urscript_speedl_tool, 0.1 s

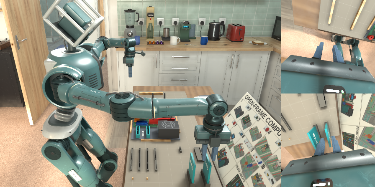R 243 555 651, 1 100 0, 100 -1 -2, 23. L -67 520 1409, 0 100 0, -2 0 -100, 31. Base. Camera 683, 0 42 91, 100 0 0

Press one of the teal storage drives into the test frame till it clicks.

speedl(in_tool([-0.003, -0.002, 0.080, 0.00, 0.00, 0.00]), a=5) # right
rq_move(201) # right
speedl(in_tool([0.000, 0.000, 0.000, 0.00, 0.00, 0.00]), a=5) # left
rq_move(184) # left
set_base([0.000, 0.000, 0.00])
